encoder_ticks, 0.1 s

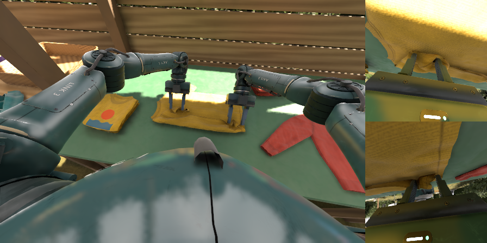R joints 80 17 -105 45 -62 110 -150, 455 -180 27, -71 1 -70, -2 -100 0, 48. L joints 84 8 -107 43 -65 97 -147, 504 101 27, -48 0 -88, -1 -100 0, 48. Torso joints 358. Base. Head 9 54. Camera 101 11 476, 58 9 -81, 15 -99 0
2953,2241,851,2566,1340,3299,339,48,3001,2134,829,2540,1310,3152,378,48,358,0,0,2048,2146,2666

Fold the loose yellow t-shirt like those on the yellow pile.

2955,2240,851,2560,1335,3293,332,48,3001,2131,828,2532,1306,3150,373,48,358,0,0,2048,2145,2665
